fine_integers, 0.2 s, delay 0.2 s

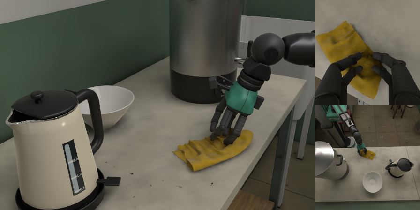R 403 -633 23, 17 -34 -92, -88 -47 1, 24, tips 18 -20 146, 18 20 146, -18 19 146, -18 -20 146. Camera 1111 -345 479, -74 -51 -44, -55 83 -3
40324,-63266,2261,24779,-14895,4881,2353,1835,-1956,14637,1842,1997,14633,-1842,1880,14556,-1842,-1997,14631

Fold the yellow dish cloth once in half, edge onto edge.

40175,-63451,2156,24887,-15017,4918,4503,1835,-3087,14639,1842,3097,14633,-1842,3742,14717,-1842,-3492,14627
